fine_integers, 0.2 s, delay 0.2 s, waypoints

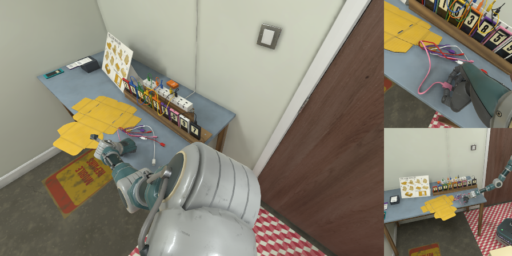R 504 -539 802, 20 -8 -98, -39 -92 0, 6, tips 17 32 107, 19 60 109, 6 45 62, -10 43 56, -22 42 51. Base. Head -80 49. Camera 67 -82 1601, 11 -65 -75, -98 -18 0
50404,-53938,80164,30197,-6138,3347,580,1748,3170,10725,1912,5967,10935,636,4532,6199,-1007,4315,5554,-2249,4216,5089,0,0,0,-13935,8522

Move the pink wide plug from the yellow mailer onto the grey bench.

50383,-53917,80105,30164,-6219,3242,1712,1659,2214,10708,1804,6990,10787,636,4432,6599,-1007,4115,5954,-2149,4016,5289,77,-51,0,-13926,8523
